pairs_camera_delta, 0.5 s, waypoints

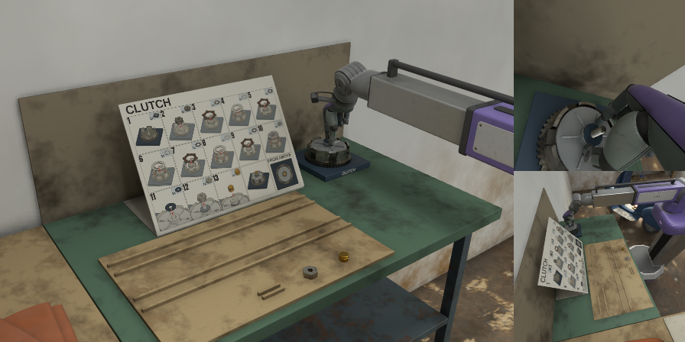R 203 -92 1504, -1 91 42, -9 -42 90, 12, tips 16 25 122, 15 71 123, 7 32 70, -8 28 65, -17 31 57. Base. Camera 656, 1 -90 -44

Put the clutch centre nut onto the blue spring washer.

position x=+0 y=+0 z=+1 grip=+12 thumb thumb_x=-1 thumb_y=-7 thumb_z=+0 index index_x=-1 index_y=+6 index_z=+0 middle middle_x=-1 middle_y=+4 middle_z=+16 ring ring_x=+0 ring_y=+2 ring_z=+11 little little_x=+0 little_y=+1 little_z=+11
